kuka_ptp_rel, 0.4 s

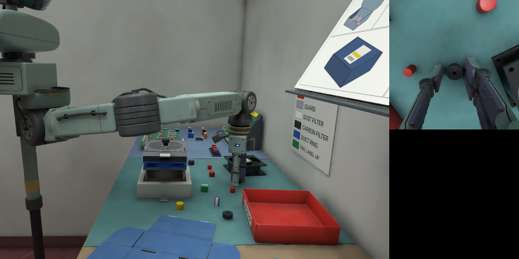R joints 42 101 -90 87 -79 90 -115, 794 17 19, 1 0 -100, 35 94 0, 35. Torso joints 566. Base. Camera 592 -880 366, 7 98 -21, 100 -6 3

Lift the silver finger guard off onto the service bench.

PTP_REL {A1 -0.02, A2 0.73, A3 0.66, A4 -0.31, A5 0.67, A6 0.73, A7 -0.15}
GRIP(39.5)
